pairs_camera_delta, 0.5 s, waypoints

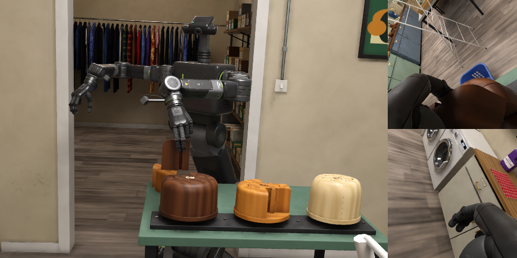R -556 -89 2132, -5 98 20, -61 13 -78, 70, tips 15 4 124, 24 89 125, 6 89 125, -10 41 66, -22 39 59. L -50 59 1509, 15 96 22, -21 -19 96, 46, tips 14 -15 124, 25 -74 125, 8 -78 125, -10 -43 56, -22 -42 51. Base. Camera 623, 5 -98 -20

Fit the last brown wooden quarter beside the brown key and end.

R: position x=+0 y=+0 z=+1 rotation rx=-0.1 ry=-0.4 rz=+0.4 grip=+1 thumb thumb_x=+0 thumb_y=+0 thumb_z=+0 index index_x=+0 index_y=+0 index_z=+0 middle middle_x=+0 middle_y=+0 middle_z=+0 ring ring_x=+0 ring_y=+0 ring_z=-1 little little_x=+0 little_y=+0 little_z=-1 | L: position x=+3 y=+12 z=+2 rotation rx=+0.1 ry=-1.3 rz=+0.1 grip=-14 thumb thumb_x=+6 thumb_y=-44 thumb_z=-15 index index_x=-3 index_y=+22 index_z=-6 middle middle_x=-2 middle_y=+23 middle_z=-7 ring ring_x=+0 ring_y=+0 ring_z=+0 little little_x=+0 little_y=+0 little_z=+0 | base forward=+0 left=+0 turn_left=+0.0
